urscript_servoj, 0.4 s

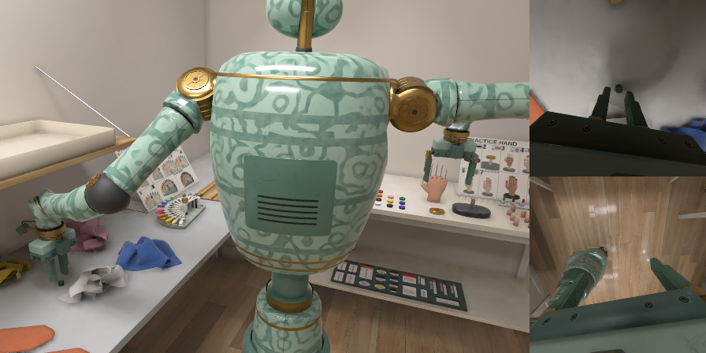R joints 13 95 -23 121 115 -91 57, 319 -439 292, 0 0 -100, 0 -100 0, 110. L joints -43 25 58 75 78 -86 42, -44 651 40, 1 2 -100, 98 -18 1, 26. Torso joints 446. Base. Camera -836 -65 654, 93 16 -32, 17 -98 2
servoj([0.2215, 1.6643, -0.3934, 2.1153, 2.0073, -1.5910, 0.9952]) # right
rq_move(0) # right
servoj([-0.7578, 0.4338, 1.0173, 1.3154, 1.3663, -1.4965, 0.7299]) # left
rq_move(194) # left
set_torso([0.446])
set_base([0.000, 0.000, 0.0000])

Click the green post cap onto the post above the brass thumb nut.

servoj([0.2216, 1.6650, -0.3938, 2.1155, 2.0073, -1.5901, 0.9948]) # right
servoj([-0.7412, 0.4331, 1.0059, 1.2941, 1.3498, -1.4778, 0.7157]) # left
set_base([0.000, 0.000, 0.0001])
